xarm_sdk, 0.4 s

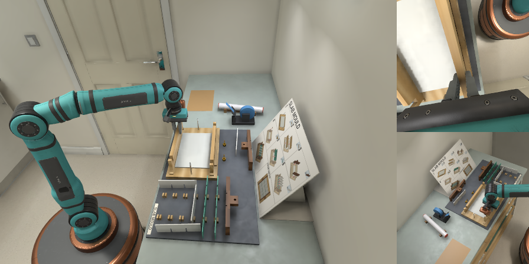R 621 89 93, 0 0 -100, -96 29 0, 14. Camera 593 -861 845, 10 77 -63, 98 -19 -7
arm.set_servo_cartesian([621.2, 88.6, 93.0, -179.8, 0.1, -106.7])
arm.set_gripper_position(112)

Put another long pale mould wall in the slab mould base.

arm.set_servo_cartesian([621.9, 87.8, 80.9, -179.9, 0.0, -106.7])
arm.set_gripper_position(4)
